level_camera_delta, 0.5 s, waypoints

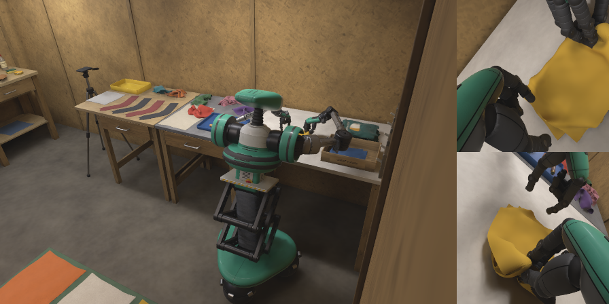R 477 1116 1990, -16 98 9, -87 -19 46, 0, tips 16 38 124, 21 52 126, 5 52 125, -13 47 122, -28 49 109. L 330 1097 2041, 1 100 0, -76 1 -65, 32, tips 15 -15 125, 15 -79 125, 6 -44 74, -10 -40 66, -21 -39 60. Base. Camera 1164, -3 53 85, 100 5 0

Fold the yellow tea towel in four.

R500500500500500500501t503532485i499481491m500490495r500501500l500501500 L503505500501499500501t500500500i500500500m500499500r500500501l500500500 B500500500
